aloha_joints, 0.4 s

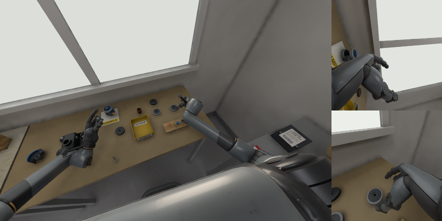R joints 5 38 -28 104 -2 -58 109, 602 -260 76, 43 40 -81, 61 -79 -7, 51, tips 17 1 124, 28 92 125, 6 44 75, -13 40 67. L joints 13 59 -49 80 -132 -60 -50, 530 223 199, 25 -77 59, -97 -23 11, 51, tips 17 0 124, 28 -92 125, 6 -44 75, -13 -40 67. Torso joints 715. Base. Camera 123 -20 664, 60 -17 -78, -27 -96 0
[0.224, 1.036, -0.849, 1.394, -2.296, -1.048, -0.871, 0.53, 0.017, 0.000, 0.124, 0.028, -0.092, 0.125, 0.006, -0.044, 0.075, -0.013, -0.040, 0.067, 0.080, 0.663, -0.491, 1.821, -0.031, -1.004, 1.908, 0.53, 0.017, 0.001, 0.124, 0.028, 0.092, 0.125, 0.006, 0.044, 0.075, -0.013, 0.040, 0.067, 0.715, 0.000, 0.000, 0.000]

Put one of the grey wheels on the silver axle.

[0.224, 1.037, -0.848, 1.396, -2.295, -1.047, -0.871, 0.53, 0.017, -0.001, 0.123, 0.028, -0.093, 0.125, 0.006, -0.043, 0.075, -0.013, -0.040, 0.066, 0.121, 0.610, -0.540, 1.700, -0.087, -0.945, 1.951, 0.37, 0.017, 0.016, 0.124, 0.027, 0.079, 0.125, 0.006, 0.044, 0.073, -0.013, 0.040, 0.064, 0.715, 0.000, 0.000, 0.000]
